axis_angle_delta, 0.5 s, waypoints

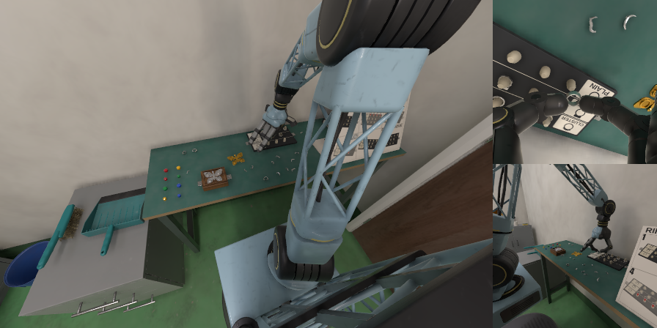R 577 -163 68, 6 11 -99, -41 91 8, 13, tips 0 -20 158, 30 113 167, 0 15 160, -30 111 167. Camera 12 176 624, 60 -22 -77, -35 -94 0

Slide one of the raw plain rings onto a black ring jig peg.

position: 0.3 0.1 -1.1; rotation: -0.96 0.15 -0.22 0.2; gripper: 0.0; thumb: 0.0 0.1 0.0; index: 0.0 0.3 -0.3; middle: 0.0 -0.3 -0.2; ring: 0.0 0.1 -0.1
